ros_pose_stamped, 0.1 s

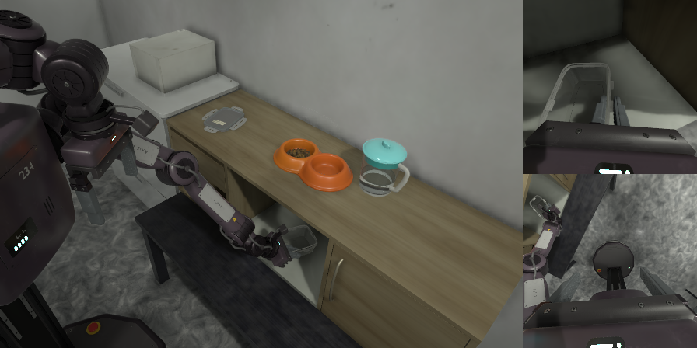R 307 21 1122, 0 0 -100, 0 -100 0, 110. L 602 466 486, 65 46 -61, 49 -86 -13, 12. Camera 621 -394 1537, -13 76 -63, 99 17 1
right_pose: {position: {x: 0.3071, y: 0.0210, z: 1.1218}, orientation: {x: 1.000, y: 0.000, z: -0.001, w: 0.001}}
right_gripper: {position: 0.1100}
left_pose: {position: {x: 0.6021, y: 0.4657, z: 0.4859}, orientation: {x: -0.875, y: -0.200, z: -0.408, w: 0.168}}
left_gripper: {position: 0.0120}

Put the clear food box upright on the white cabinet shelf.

right_pose: {position: {x: 0.3071, y: 0.0210, z: 1.1217}, orientation: {x: 1.000, y: 0.000, z: 0.000, w: 0.001}}
left_pose: {position: {x: 0.6013, y: 0.4663, z: 0.4787}, orientation: {x: -0.874, y: -0.201, z: -0.408, w: 0.169}}
left_gripper: {position: 0.0000}
